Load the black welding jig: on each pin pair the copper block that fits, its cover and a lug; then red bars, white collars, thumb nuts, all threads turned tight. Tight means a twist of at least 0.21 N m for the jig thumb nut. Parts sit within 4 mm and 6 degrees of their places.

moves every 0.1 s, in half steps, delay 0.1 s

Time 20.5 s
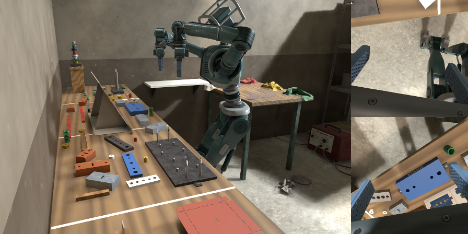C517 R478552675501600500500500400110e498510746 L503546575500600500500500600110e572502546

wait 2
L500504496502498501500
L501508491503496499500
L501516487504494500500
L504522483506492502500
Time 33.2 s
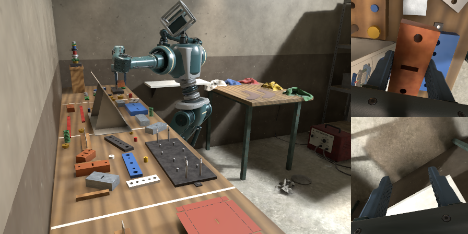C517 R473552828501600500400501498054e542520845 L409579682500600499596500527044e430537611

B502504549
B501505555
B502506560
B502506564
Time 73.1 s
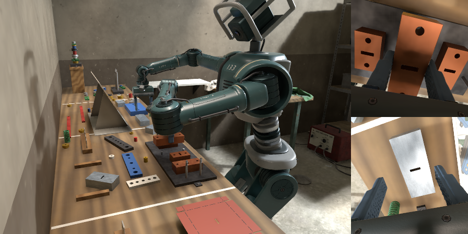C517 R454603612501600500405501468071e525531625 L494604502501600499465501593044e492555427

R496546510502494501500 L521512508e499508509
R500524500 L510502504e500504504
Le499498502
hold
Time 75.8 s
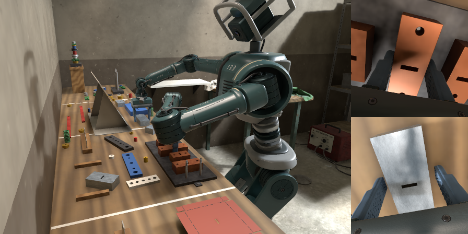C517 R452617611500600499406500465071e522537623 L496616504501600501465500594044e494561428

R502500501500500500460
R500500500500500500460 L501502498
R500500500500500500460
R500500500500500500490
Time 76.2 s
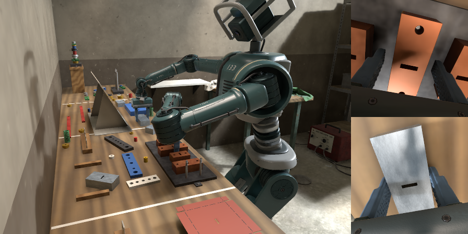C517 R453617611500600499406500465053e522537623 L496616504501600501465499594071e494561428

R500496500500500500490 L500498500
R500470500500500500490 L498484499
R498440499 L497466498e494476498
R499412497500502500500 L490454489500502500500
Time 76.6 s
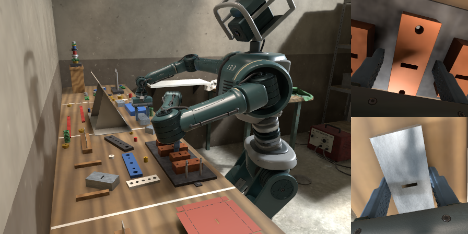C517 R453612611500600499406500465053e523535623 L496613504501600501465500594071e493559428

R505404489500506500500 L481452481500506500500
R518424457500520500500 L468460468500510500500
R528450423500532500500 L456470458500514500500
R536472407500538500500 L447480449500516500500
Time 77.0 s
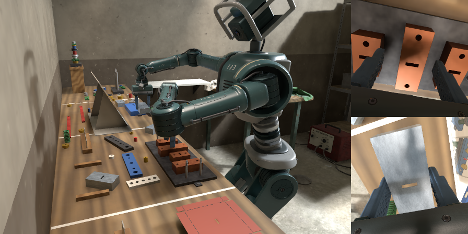C517 R455597605500600499404500474053e526529625 L491605499501600501469499595071e493555424

R537480405498540499500e502476497 L446486447500518500500
R538486403498540499500 L446488447500518500500
R536486402498540499500 L445490448500516500500
R536490402500540500500 L443492447500516500500
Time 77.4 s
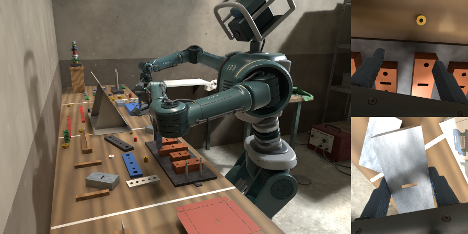C517 R464593583500600499400500505053e525524624 L479602486501600501483499599071e497551413

R537492405497540501500 L443492447499518502500
R538494403497540501500 L443494447499518502500
R538494403497540501500e470480469 L445494448500516500500
R536494402500540500500e465474461 L445498448500516500500
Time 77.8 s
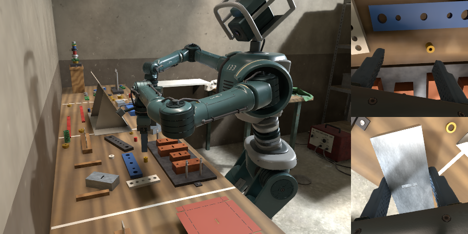C517 R471592566500600499404500530053e522522621 L468601477501600501494499600071e499549409

R538496403498540499500 L445498446500518500500
R538498403498540499500 L445500446500518500500
R538498403498540499500 L443500447499518502500e504486490
R538498403498540499500 L445502448499518502500
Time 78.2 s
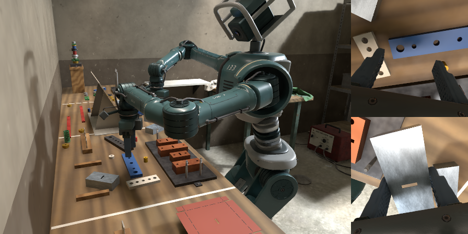C517 R480591543501600499419501558053e512517609 L455601464501600501508499600071e501547405

R538500403497540501500e461480435 L443504447499516502500
R538502403497540501500e462478426 L443508447500516500500
R539504402498540499500 L445512448500516500500
R539508402498540499500 L449516453500516500500
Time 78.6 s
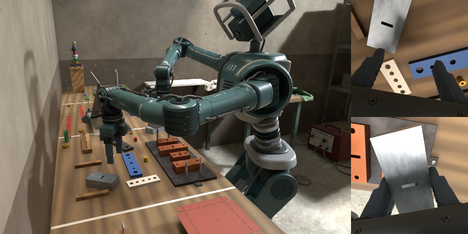C517 R488592524500600499438501579053e504514593 L444602453501600500520499598071e501546405

R540510404498540499500 L455520459501514503500
R538520410498538499500 L471532472499510502500
R533530419498534499500 L485538486
R518546450500520500500 L495532497500502500500
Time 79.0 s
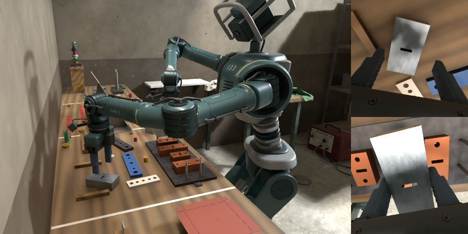C517 R495595507501600499459501591053e499513580 L438607446501600500527500596071e501548406

R507552481 L498520499
R501536498 L500510500
hold
L500500500
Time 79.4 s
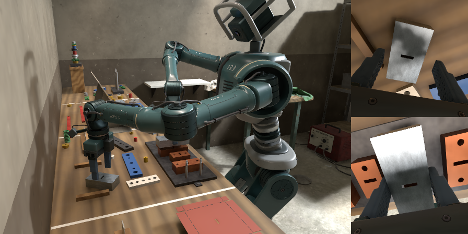C517 R497603502500600499465501593053e496518571 L437611446501600500527499596071e500550407

hold
R501500503 L500502500
R503506507 L499516497
R504512509503502499500 L502530494499500502500
R503512507 L500536496
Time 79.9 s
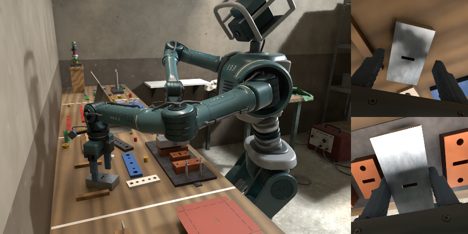C517 R497604503500600499465501593053e496518572 L437613446501600500527500596071e501551407

R502510504501500498500 L501530498
R502512501 L500522500
R500514500 L500514500
R500518500e498504492 L500508500
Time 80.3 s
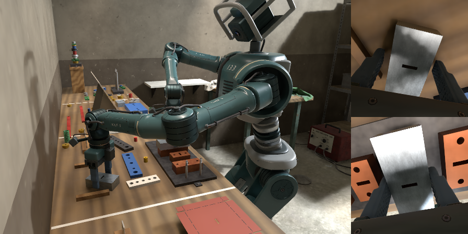C517 R498607504501600500465501594053e496519572 L437619445500600500527500596071e501553407

R500522500
R500524500
R501522498
R500518500
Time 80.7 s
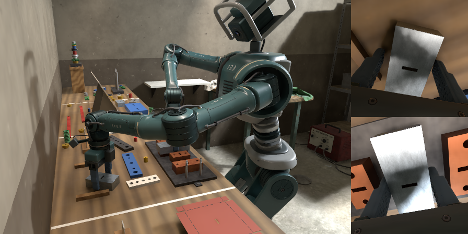C517 R498611504501600500465501594053e495521570 L437620445500600500527500596071e501554407

R500514500
hold
R500502500
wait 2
R500502500500500500518 L500500500500500500460
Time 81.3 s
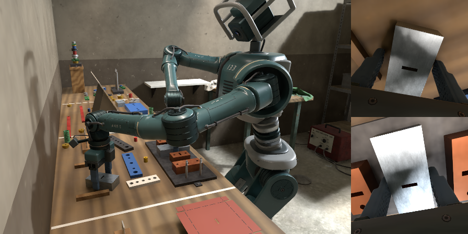C517 R498614504501600500465500594053e495523569 L437620445500600500527500596071e501554407

L500500500500500500460
R500500500 L500500500500500500460
L500500500500500500460
L500500500500500500460
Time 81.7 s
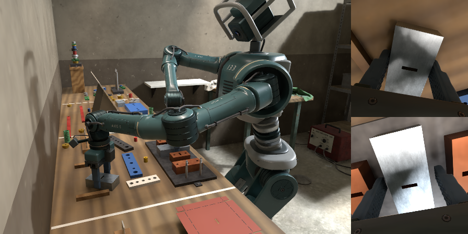C517 R498614504501600500465500594071e495523569 L437620445500600500527500596053e501554407

L500500500500500500490
R500484500 L500490500500500500490
R500456500 L500474500500500500490
R500432514 L500456500
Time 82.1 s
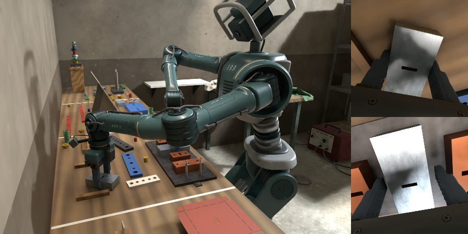C517 R498612504501600500465500594071e495521570 L437618445500600500527500596052e501553407

R502422542500496500500 L500446500
R505428570500492500500 L502438501e496466495
R507440590500490500500 L502432504
R511452602501490498500 L512436515
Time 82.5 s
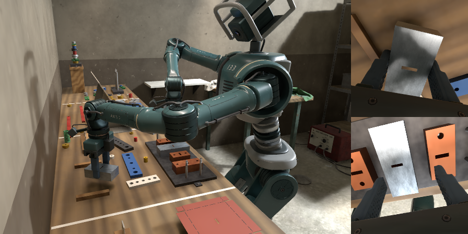C517 R498597514501600500462501592071e501512586 L437607445500600500527500596052e501547405

R512462607501490498500 L526452533500502500500
R516468610501490498500e567488607 L535466549498504499500
R517472611502488501500e578494604 L541476555498504499500
R519476612502488501500e588506604 L543480558500504500500
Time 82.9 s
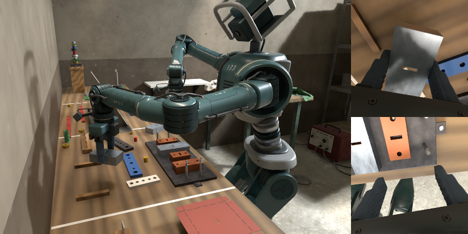C517 R501589533502600499456501590071e511510603 L442598451500600500528500596052e501545405

R521480613503488499500e596520599 L543484558500504500500
R524482615503490499500e606530594 L543486558501504498500
R525484613501490498500 L543488558501506498500
R527486614501488498500 L543488558
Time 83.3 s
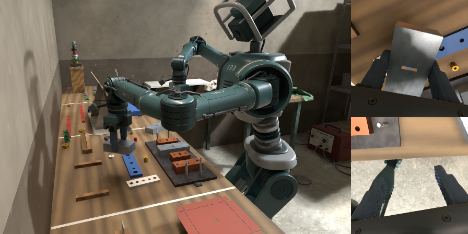C517 R506584559501600499447501585071e537516629 L451594465500600500532500595052e499544408

R529488614504488498500 L543490558500504500500
R532490613504488498500 L543492558500504500500
R535492612503488499500 L543492558500504500500
R537494614503488499500 L543492558500504500500
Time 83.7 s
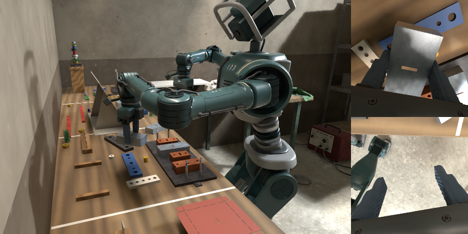C517 R512582581501600499440501580071e563532639 L460592478500600500535500594052e496544413

R539496613503490499500 L543494558500504500500
R541496611502490497500 L543494558500504500500
R543498611502488497500 L543496558500504500500e483492541
R546502610501488498500e586540477 L542496560500506500500
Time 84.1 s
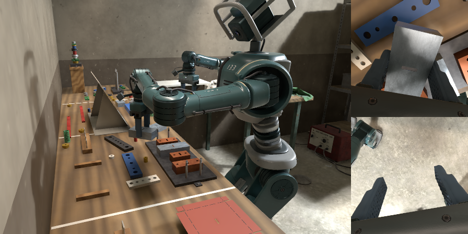C517 R520581604501600499433501574071e584549638 L469591490500600500537500593052e493543420

R549504609501488498500e584514476 L544498561
R550504608504488498500e582492476 L545498560501504498500
R550506608504488498500e567482476 L543500558500504500500
R553508607501488498500e563468476 L543500558500504500500
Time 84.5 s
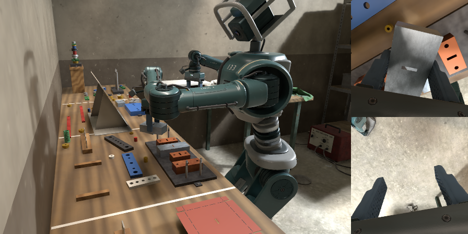C517 R528582623501600499427502569071e598551634 L477590501500600500540500592052e490543428

R555512604501488498500e557456477 L543502558500504500500
R556516602503488499500e553450477 L540504556500504500500
R555518599503488499500e542458479 L538506552500504500500
R558520599501488498500e527480484 L534510548
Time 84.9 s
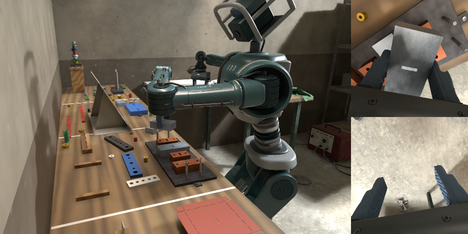C517 R539584644502600500422502562071e610543629 L486591514500600499542501591052e488543439

R560526595501488498500 L529516540501504498500
R557534589500490500500 L519516529
R555544580500490500500 L512514515
R545550564501492498500e500508500 L506510506
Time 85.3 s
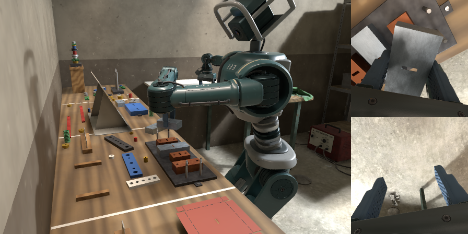C517 R551589664501600500417501556071e614540626 L492593522501600500545500589052e488545447

R531554544503494499500e501514498
R517542522
R506520509
hold
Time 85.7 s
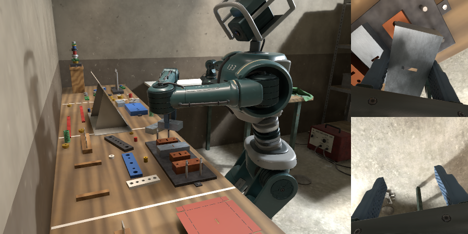C517 R558599674501600500415501552071e615542626 L493595523501600500545500589052e488545448

hold
hold
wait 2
B500498504
B499494509
